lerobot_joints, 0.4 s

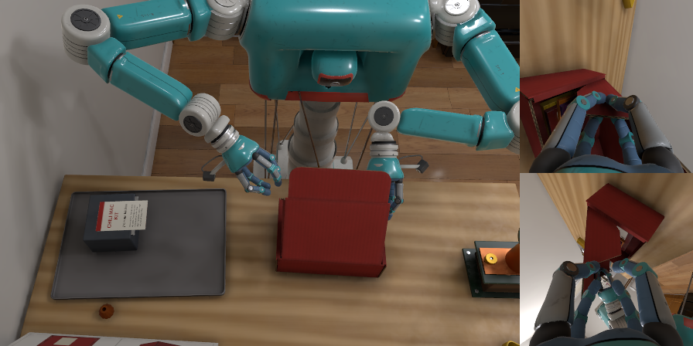R joints 89 83 -89 132 -101 20 105, 433 -146 1006, 41 70 -58, -88 47 -4, 29, tips 0 -21 123, 21 0 123, 0 21 123, -21 0 123. L joints 82 40 -81 128 -154 100 153, 480 104 964, 84 3 -54, 33 76 56, 0, tips 0 8 123, 10 0 124, 0 -6 123, -7 0 123. Torso joints 404. Base. Camera 944 -151 1899, -51 -2 -86, -3 100 0
{"right_j1.pos": 88.6, "right_j2.pos": 82.7, "right_j3.pos": -89.0, "right_j4.pos": 132.2, "right_j5.pos": -101.2, "right_j6.pos": 19.9, "right_j7.pos": 105.1, "right_grip.pos": 23, "right_thumb_x.pos": 0.0, "right_thumb_y.pos": -21.4, "right_thumb_z.pos": 123.2, "right_index_x.pos": 20.5, "right_index_y.pos": 0.0, "right_index_z.pos": 123.0, "right_middle_x.pos": 0.0, "right_middle_y.pos": 20.9, "right_middle_z.pos": 123.1, "right_ring_x.pos": -20.8, "right_ring_y.pos": 0.0, "right_ring_z.pos": 123.1, "left_j1.pos": 81.7, "left_j2.pos": 40.3, "left_j3.pos": -80.6, "left_j4.pos": 128.2, "left_j5.pos": -153.5, "left_j6.pos": 100.3, "left_j7.pos": 153.1, "left_grip.pos": 0, "left_thumb_x.pos": 0.0, "left_thumb_y.pos": 7.6, "left_thumb_z.pos": 123.1, "left_index_x.pos": 9.7, "left_index_y.pos": 0.0, "left_index_z.pos": 124.5, "left_middle_x.pos": 0.0, "left_middle_y.pos": -5.7, "left_middle_z.pos": 122.6, "left_ring_x.pos": -7.5, "left_ring_y.pos": 0.0, "left_ring_z.pos": 123.1, "t1.pos": 404.0, "forward.pos": 0.0, "left.pos": 0.0, "turn_left.pos": 0.0}

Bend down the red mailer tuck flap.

{"right_j1.pos": 73.8, "right_j2.pos": 82.5, "right_j3.pos": -74.0, "right_j4.pos": 125.0, "right_j5.pos": -53.1, "right_j6.pos": 19.7, "right_j7.pos": 53.3, "right_grip.pos": 23, "right_thumb_x.pos": 0.0, "right_thumb_y.pos": -21.5, "right_thumb_z.pos": 123.2, "right_index_x.pos": 20.9, "right_index_y.pos": 0.0, "right_index_z.pos": 123.2, "right_middle_x.pos": 0.0, "right_middle_y.pos": 21.0, "right_middle_z.pos": 123.0, "right_ring_x.pos": -21.6, "right_ring_y.pos": 0.0, "right_ring_z.pos": 122.9, "left_j1.pos": 81.8, "left_j2.pos": 40.1, "left_j3.pos": -80.7, "left_j4.pos": 127.8, "left_j5.pos": -153.2, "left_j6.pos": 100.3, "left_j7.pos": 152.9, "left_grip.pos": 0, "left_thumb_x.pos": -1.0, "left_thumb_y.pos": -10.4, "left_thumb_z.pos": 111.1, "left_index_x.pos": -14.2, "left_index_y.pos": 2.0, "left_index_z.pos": 108.5, "left_middle_x.pos": -3.0, "left_middle_y.pos": 17.3, "left_middle_z.pos": 104.6, "left_ring_x.pos": 15.5, "left_ring_y.pos": 2.0, "left_ring_z.pos": 106.1, "t1.pos": 403.9, "forward.pos": 0.1, "left.pos": 0.0, "turn_left.pos": 0.0}
